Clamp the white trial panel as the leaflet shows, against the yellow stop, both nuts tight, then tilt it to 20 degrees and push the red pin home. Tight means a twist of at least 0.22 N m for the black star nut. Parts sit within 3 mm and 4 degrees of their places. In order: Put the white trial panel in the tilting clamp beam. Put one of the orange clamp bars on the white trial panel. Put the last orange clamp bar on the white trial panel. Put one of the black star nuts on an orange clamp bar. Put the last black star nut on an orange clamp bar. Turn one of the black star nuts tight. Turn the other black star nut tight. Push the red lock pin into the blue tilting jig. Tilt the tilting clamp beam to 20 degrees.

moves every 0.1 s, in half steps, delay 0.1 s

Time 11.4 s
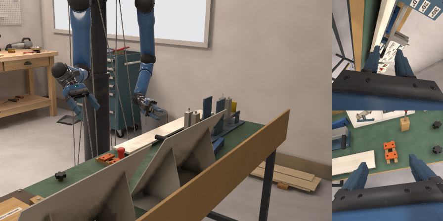C516 R423607615562564455441500419094e392585720 L497644717557513419517402496036e473581819

L514532483504500493500
L508514491
hold
hold
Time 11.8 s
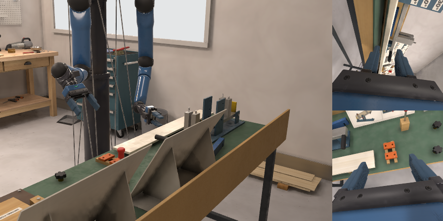C516 R423608615562564455441500419094e392585720 L499650714558511419510401493036e471583814

hold
hold
L511502486
L522502470
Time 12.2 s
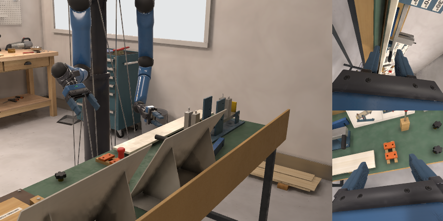C516 R423608615562564455441500419094e392585720 L500650714558511419510401493036e471583813

L526500463
L525500465
L524500468
L522500470
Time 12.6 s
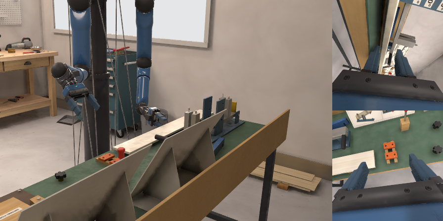C516 R423608615562564455441500419094e392585720 L505650706558511419510401493036e468584806

L513500481
hold
hold
L500500500500500500464
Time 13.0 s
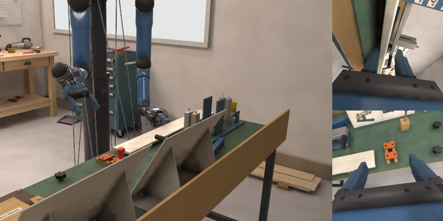C516 R423608615562564455441500419094e392585720 L507650703558512419510401493036e468584804

hold
hold
hold
hold
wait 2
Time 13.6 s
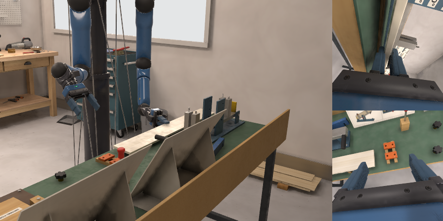C516 R423608615562564455441500419094e392585720 L507650703558512419510401493011e468584804

hold
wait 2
L499472498
L501444498
L505424494501500502500
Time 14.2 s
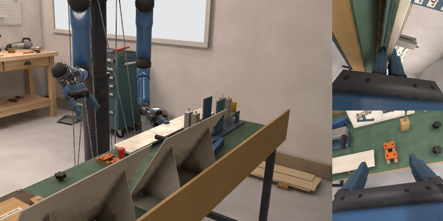C516 R423608615562564455441500419094e392585720 L508647703558513419511401491011e468583809

L506418492502498506500
L508422485503500510500
L510432478506502513500
L512442478506500513500
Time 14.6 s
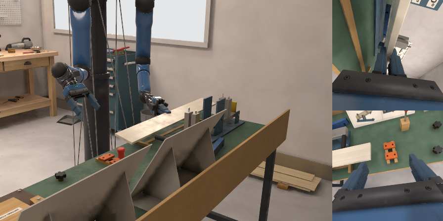C516 R423607615562564455441500419094e392585720 L509631700556522420518403486011e465582818

L512448478506498513500
L511452480506500513500
L511452482505502511500
L513448481508500512500
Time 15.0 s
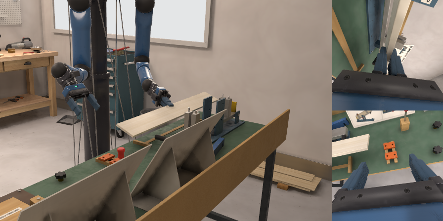C516 R423608615562564455441500419094e392585720 L512621696553534422530407480011e464582817

L514444477508500514500
L517436472510500518500
L522426468513498523500
L526418461516498526500
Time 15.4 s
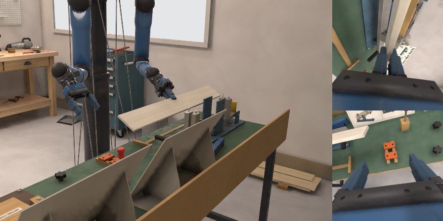C516 R423608615562564455441500419094e392585720 L515609690547549427543414471011e465584808

L530420453517500528500
L539428449520500532500
L550442443521498535500
L556456437524498537500
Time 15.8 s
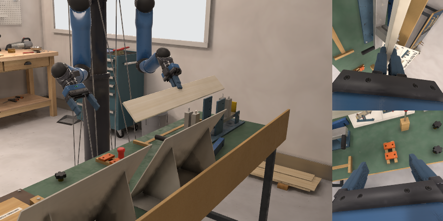C516 R423608615562564455441500419094e392585720 L522593680532570436561434457011e476583780

L560468436524498537500
L561476438524498537500
L555486448526498536500
L546496459525498534500
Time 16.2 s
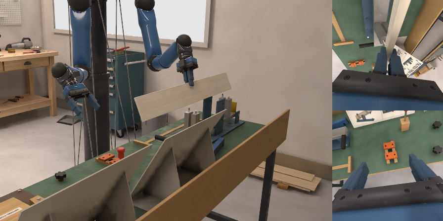C516 R423608615562565455441500419094e392585720 L536588666507588453577465447011e496570752

L532506474520498532500
L521512485516498526500
L514514492517498522500
L511508495513500515500
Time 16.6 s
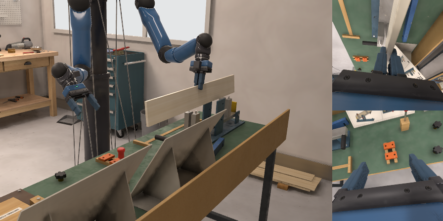C516 R423608615562565455441500419094e392585720 L542591660486594468582493444011e507557741

L504500499504500507500
hold
L498496501
hold
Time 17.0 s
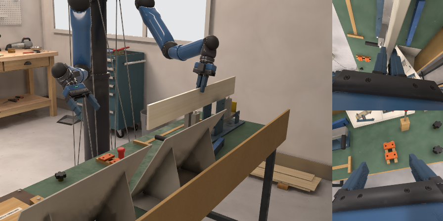C516 R423608615562565455441500419094e392585720 L543593659481594472583500444011e509554739

hold
hold
L501494502
hold
L499494502
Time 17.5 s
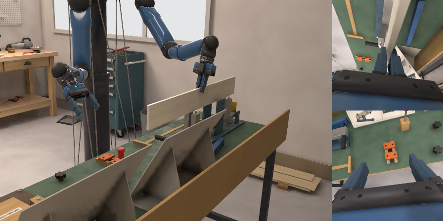C516 R423608615562565455441500419094e392585720 L543592659481594472583500444011e509554739

hold
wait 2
L499506502501500502500
L499518504
L499526504
